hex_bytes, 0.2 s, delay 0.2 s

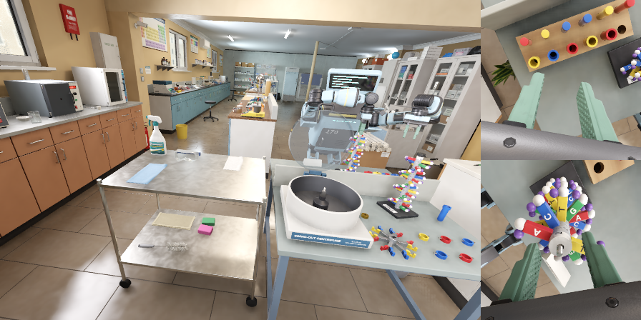R 791 301 1253, 1 100 1, -35 1 -94, 44. L 1012 284 1135, -16 97 -19, -77 0 64, 36. Base. Camera 618, 2 40 92, 100 -6 0

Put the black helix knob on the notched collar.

74B81A71F7FE7FF80F994800800800800800800AB5800800800
